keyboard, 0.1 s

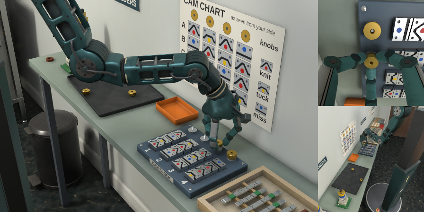R 157 679 972, 0 100 0, -99 0 -10, 22, tips 0 -18 152, 17 10 152, -17 10 152. Base. Camera 729, -1 50 87, 100 1 0

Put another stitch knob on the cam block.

> q6 z2 thumb 0 -2 -1 index 1 1 0 middle -1 1 0
